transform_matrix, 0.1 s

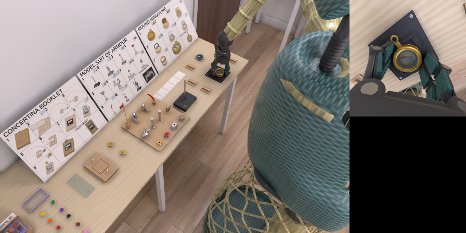R 614 -412 33, 1 0 -100, -72 -70 -1, 64. Camera -44 741 1324, 40 -45 -80, -75 -66 0
matrix: 0.697 -0.717 0.011 0.614 -0.717 -0.697 0.004 -0.412 0.005 -0.010 -1.000 0.033; gripper: 0.064

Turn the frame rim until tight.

matrix: 0.790 -0.613 0.010 0.614 -0.613 -0.790 0.006 -0.413 0.005 -0.011 -1.000 0.034
